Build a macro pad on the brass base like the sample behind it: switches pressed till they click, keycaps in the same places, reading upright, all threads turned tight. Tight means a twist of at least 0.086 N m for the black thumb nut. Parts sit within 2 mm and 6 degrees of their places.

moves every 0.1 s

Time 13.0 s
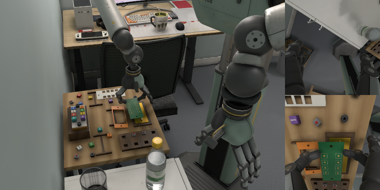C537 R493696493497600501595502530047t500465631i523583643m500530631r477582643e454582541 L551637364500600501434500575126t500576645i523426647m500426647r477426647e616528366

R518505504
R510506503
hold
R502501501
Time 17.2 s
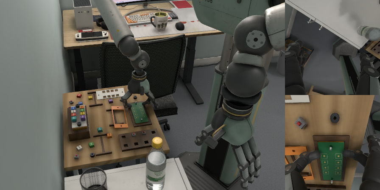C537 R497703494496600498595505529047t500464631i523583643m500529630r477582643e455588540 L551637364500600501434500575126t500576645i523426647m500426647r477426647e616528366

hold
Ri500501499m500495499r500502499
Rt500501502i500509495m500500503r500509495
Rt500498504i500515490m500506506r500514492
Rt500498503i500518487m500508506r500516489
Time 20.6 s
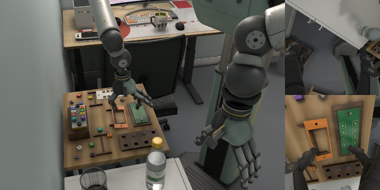C537 R486691477507600501599493515072t500454644i523602629m500544647r477602629e453579532 L551637364500600501434500575126t500576645i523426647m500426647r477426647e616528366

R501500501500500500500t500500501
hold
hold
hold
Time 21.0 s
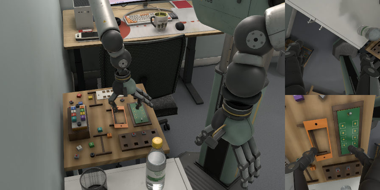C537 R486691477507600501599493515072t500454645i523602629m500544647r477602629e453579532 L551637364500600501434500575126t500576645i523426647m500426647r477426647e616528366

R500506501
R499512501
R499513501
R500510500
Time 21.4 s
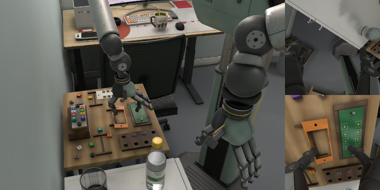C537 R485695477507600501599493515072t500454645i523602629m500544647r477602629e454582531 L551637364500600501434500575126t500576645i523426647m500426647r477426647e616528366

R501507501
R501505501
R500502501
R500500501
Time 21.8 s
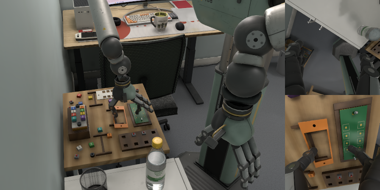C537 R486698477507600501599493515072t500454645i523602629m500544647r477602629e454583531 L551637364500600501434500575126t500576645i523426647m500426647r477426647e616528366

hold
hold
R496499500
R492499499
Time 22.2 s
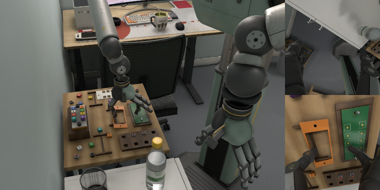C537 R484698477507600501599493515072t500454645i523602629m500544647r477602629e454583531 L551637364500600501434500575126t500576645i523426647m500426647r477426647e616528366

R494499499
hold
hold
hold
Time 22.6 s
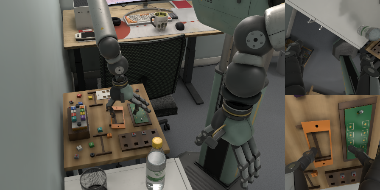C537 R483698476507600501599493515072t500454645i523602629m500544647r477602629e454583531 L551637364500600501434500575126t500576645i523426647m500426647r477426647e616528366

R501490501t500503496m500497496
R500482501500498500500t500504494m500495494
R498485500500487499500t500504493m500496493
R496492500500474499500t500504494m500496494e498488491
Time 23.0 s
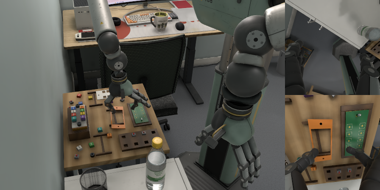C537 R482693476507600502596492529062t500459640i523602629m500539640r477602629e453580532 L551637364500600501434500575126t500576645i523426647m500426647r477426647e616528366

R496496499500461499500t500504499i500500501m500496500r500500501
R497499499500453499500t500511498i500496503m500485498r500497503
R498500500500450499500t500500498i500500501m500500498r500500501
R498500500500450499500t500501500i500499500m500496498r500499501
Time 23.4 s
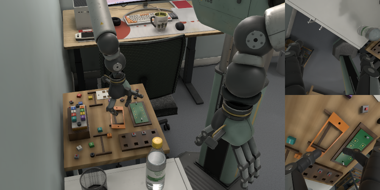C537 R481692476506600506555491583048t500465637i523599632m500531638r477602630e453576526 L551637364500600501434500575126t500576645i523426647m500426647r477426647e616528366

R498500501501449499500t500506499i500500499m500490495r500497503
R498500501501449500500t500498500i500503497m500503500r500501499e501498488
R498500500501449500500t500496499m500507500
R498500501501449499500t500494499i500504496
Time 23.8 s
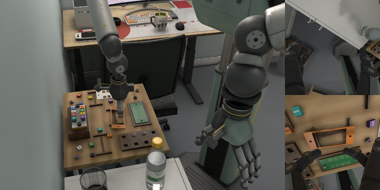C537 R480693476500599510482490598051t500464636i523598633m500533637r477602630e454574520 L551637364500600501434500575126t500576645i523426647m500426647r477426647e616528366

R497500500501450499500i500504496m500506500e501500493
R497500500501449500500i500506494e501504497
R497500501501449500500e501506500
R497500500501449500500i500507494
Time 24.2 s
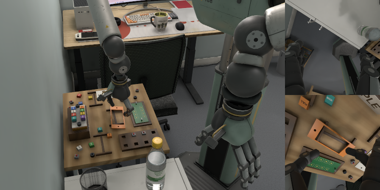C537 R478693475493599509419489558058t500462636i523599632m500537637r477603629e454574519 L551637364500600501434500575126t500576645i523426647m500426647r477426647e616528366

R497501502501450500500i500504496
R497500501501451501500i500504496
R497500501501458501500i500501499
R498500501500468500500
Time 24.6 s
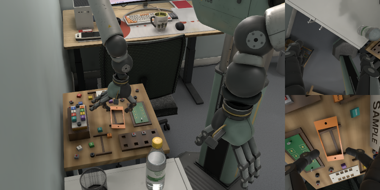C537 R476693475488599504401488495058t500462636i523603629m500537637r477603629e454572518 L551637364500600501434500575126t500576645i523426647m500426647r477426647e616528366

R499499501500482500500
hold
hold
hold
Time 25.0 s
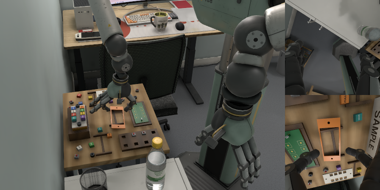C537 R476693475487599503402488485058t500462636i523603629m500537637r477603629e454571518 L551637364500600501434500575126t500576645i523426647m500426647r477426647e616528366

R501509501500501501500
R501518501500501502500
R501521501
R500517500500500501500
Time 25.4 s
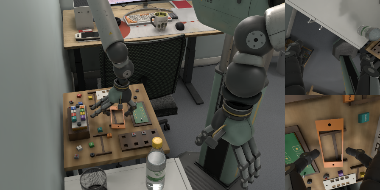C537 R476700475486599503402486486058t500462636i523603629m500537637r477603629e455575516 L551637364500600501434500575126t500576645i523426647m500426647r477426647e616528366

R500512501
R501507501
R500503501
hold
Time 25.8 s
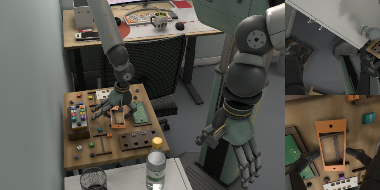C537 R477703475486599503402487486056t500463634i523603629m500537637r477603629e455577515 L551637364500600501434500575126t500576645i523426647m500426647r477426647e616528366

Rt500498502
Rt500497502
Rt500500499m500498498
Rt500504495m500495494
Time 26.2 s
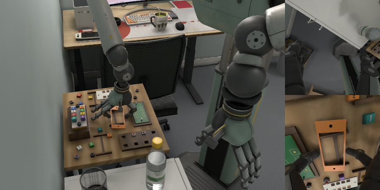C537 R477703475486599503402487486056t500463634i523603629m500536636r477603629e455577515 L551637364500600501434500575126t500576645i523426647m500426647r477426647e616528366

Rm500495494
R500501501t500504496m500496496
Rt500500503i500499501m500498502r500499501
Rt500501504i500495504m500495502r500495504
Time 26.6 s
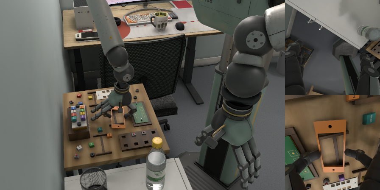C537 R476703475486599503402486486051t500465631i523602629m500534633r477603629e455578515 L551637364500600501434500575126t500576645i523426647m500426647r477426647e616528366

Ri500494505r500494505
Rt500503500i500494505m500493498r500494505
Ri500494505m500494497r500494505
Ri500494505r500494505
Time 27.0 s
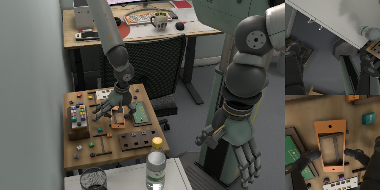C537 R476703475486599503402486486050t500465632i523595635m500533633r477595635e455578515 L551637364500600501434500575126t500576645i523426647m500426647r477426647e616528366

Ri500493505r500493505
R500500501i500496503r500496503
R500497501
R500493501
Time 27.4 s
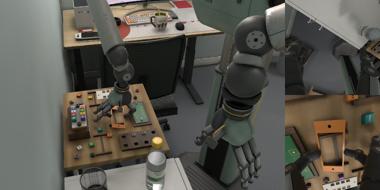C537 R476702475485599503402486486049t500465632i523591639m500531632r477591639e455577515 L551637364500600501434500575126t500576645i523426647m500426647r477426647e616528366

R501489501t500503499
R502487501
R509488505500499498500
R519490509500497495500
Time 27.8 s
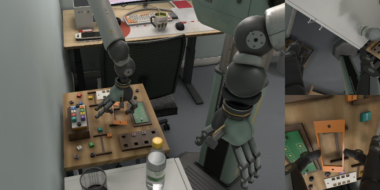C537 R479698476487599503402488485048t500465632i523591639m500531632r477591639e454575517 L551637364500600501434500575126t500576645i523426647m500426647r477426647e616528366

R526492512499495492500
R528494513499493490500
R525496512499494490500e498497512
R519497509499496493500
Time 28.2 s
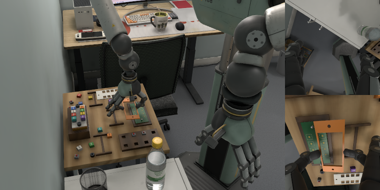C537 R490695481501600501403501476048t500465632i523591639m500531632r477591639e453573522 L551637364500600501434500575126t500576645i523426647m500426647r477426647e616528366

R510498505500498496500
R504499502500499498500
hold
hold
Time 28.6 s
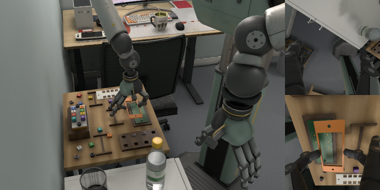C537 R492695482503600501403503475048t500465632i523590639m500531632r477591639e453573524 L551637364500600501434500575126t500576645i523426647m500426647r477426647e616528366

R507502503500500498500
R513504505500500496500t500504498i500501499m500497499
R515505505500500495500
R513505504499500496500
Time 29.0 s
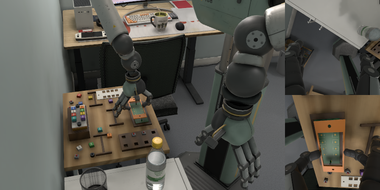C537 R497697483509600501404509475049t500465631i523591639m500532632r477591639e453575525 L551637364500600501434500575126t500576645i523426647m500426647r477426647e616528366

R508505503i500498501m500496499
R503505502500500499500
Ri500496502
Ri500496502
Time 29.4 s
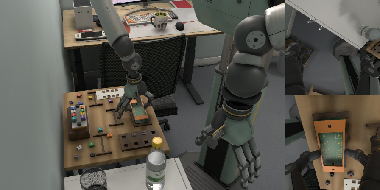C537 R498699484510599501404510475049t500466631i523587641m500532632r477591639e453577525 L551637364500600501434500575126t500576645i523426647m500426647r477426647e616528366

hold
R501499501i500496502
R501500501
R501505501500501501500
R502510501
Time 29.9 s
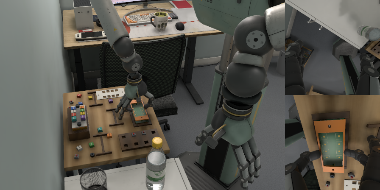C537 R498700484509600501403509476049t500466631i523583642m500532632r477591639e453577525 L551637364500600501434500575126t500576645i523426647m500426647r477426647e616528366

R501510501
R500507501e501501493
hold
R500503501500500499500
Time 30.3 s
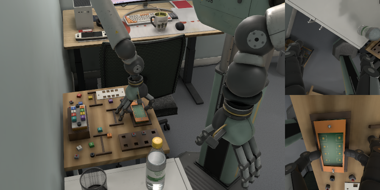C537 R498702484508600500403507476049t500466631i523584642m500532632r477591639e454578523 L551637364500600501434500575126t500576645i523426647m500426647r477426647e616528366

R500503501
hold
Rt500503499m500496499r500501499
Rt500501500i500499500m500499500r500501500
Rt500500501i500499500m500500501
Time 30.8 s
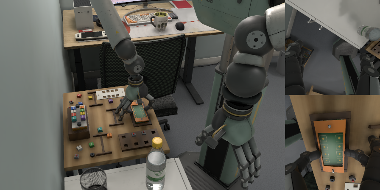C537 R498702484507600499403507476049t500465631i523584641m500533632r477592638e454578523 L551637364500600501434500575126t500576645i523426647m500426647r477426647e616528366

Rt500499501i500500501m500501502r500499501
Rt500499502i500499501m500501502r500499501
Rt500498502i500499501m500501502
Rt500497504i500499500m500502503
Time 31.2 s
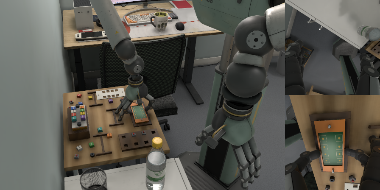C537 R498702483507600499403507476054t500463635i523586641m500534635r477591638e454578523 L551637364500600501434500575126t500576645i523426647m500426647r477426647e616528366

Ri500498501
Rr500499501
Rm500502503
Ri500497501
R500501502i500497502m500503503
R501501502m500504503
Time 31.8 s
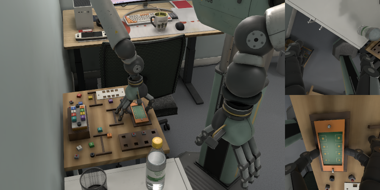C537 R498702483508600500403508476054t500462636i523585641m500533636r477591639e454578523 L551637364500600501434500575126t500576645i523426647m500426647r477426647e616528366

R501500502
Rm500505503
R500500501i500497501
Rm500505502
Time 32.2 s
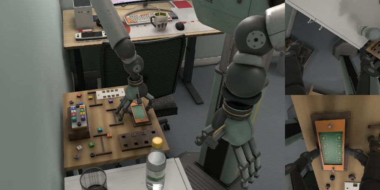C537 R498701483509600500403508476055t500462636i523583642m500535638r477590639e454578523 L551637364500600501434500575126t500576645i523426647m500426647r477426647e616528366

hold
hold
R500492502m500505501
R499485503m500506501
R492485510500503500500i500507497m500501499r500504497
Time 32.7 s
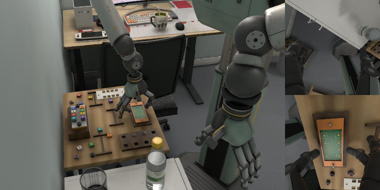C537 R498697484509600500403509476060t500462636i523582642m500539639r477591639e453575524 L551637364500600501434500575126t500576645i523426647m500426647r477426647e616528366

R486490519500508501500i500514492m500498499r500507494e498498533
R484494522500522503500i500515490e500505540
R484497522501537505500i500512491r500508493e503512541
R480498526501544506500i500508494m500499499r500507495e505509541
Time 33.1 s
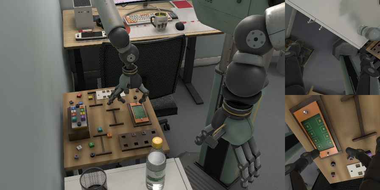C537 R490695493503600499401503516058t500462636i523599632m500537638r477598632e453577540 L551637364500600501434500575126t500576645i523426647m500426647r477426647e616528366

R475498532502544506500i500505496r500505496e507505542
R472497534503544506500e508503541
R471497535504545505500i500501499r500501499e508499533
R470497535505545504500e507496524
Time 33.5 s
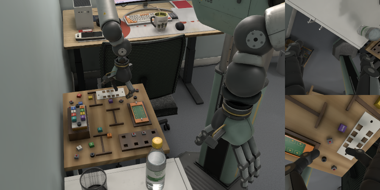C537 R477694508496600504433494574057t500462636i523602630m500536637r477602629e456577558 L551637364500600501434500575126t500576645i523426647m500426647r477426647e616528366

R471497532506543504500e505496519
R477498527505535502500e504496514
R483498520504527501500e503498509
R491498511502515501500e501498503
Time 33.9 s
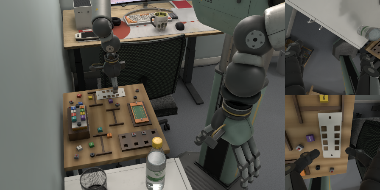C537 R467693518498599513475487596057t500462636i523602629m500536637r477602629e458576566 L551637364500600501434500575126t500576645i523426647m500426647r477426647e616528366

R498499504e500500499
hold
hold
R502508499501499500500
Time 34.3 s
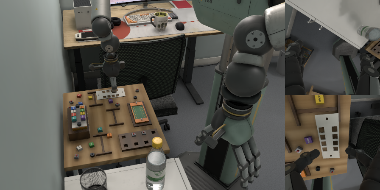C537 R467694519497599513477487596057t500462636i523602629m500536637r477602629e459575566 L551637364500600501434500575126t500576645i523426647m500426647r477426647e616528366

R502517498
R502519499
R501516500
R501512500
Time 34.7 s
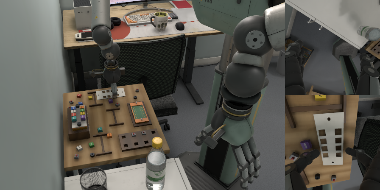C537 R467702518497599514476486596057t500462636i523602629m500536637r477602629e458579562 L551637364500600501434500575126t500576645i523426647m500426647r477426647e616528366

R502507500
R501503501500500501500t500499500
hold
hold
R500503502t500500499m500499498
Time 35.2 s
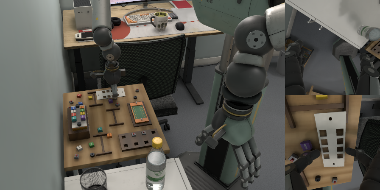C537 R468702518497599513476486596056t500463635i523602629m500536637r477602629e458580562 L551637364500600501434500575126t500576645i523426647m500426647r477426647e616528366

R501504502t500504494m500495493
R500504502m500495494
Rm500495496
Rt500501499m500496499
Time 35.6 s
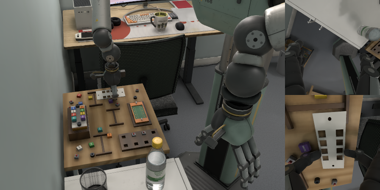C537 R468704518497599514476486596047t500467629i523602629m500532631r477602629e458581561 L551637364500600501434500575126t500576645i523426647m500426647r477426647e616528366

Rt500498505i500499501m500498500r500499501
Rt500500505i500495504m500495499r500495505
Rt500501504i500494505m500496499r500494505
Rt500504498i500494505m500494498r500494505
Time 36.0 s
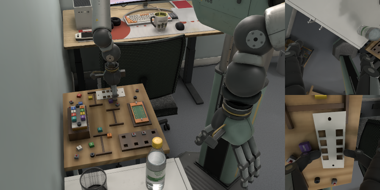C537 R468703518497599514476486596048t500466632i523599632m500531631r477599632e458581561 L551637364500600501434500575126t500576645i523426647m500426647r477426647e616528366

Ri500494505r500494505
Ri500494505r500494505
R501497501i500493505r500493505
R501493501i500496503r500497502
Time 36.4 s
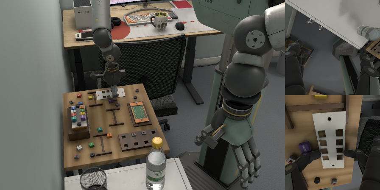C537 R468703518497599514476486596048t500466631i523592638m500531631r477592638e458581561 L551637364500600501434500575126t500576645i523426647m500426647r477426647e616528366

R501489500
R502487499r500499501
R508488490500503500500i500501499r500497502
R513490480500508500500r500498501
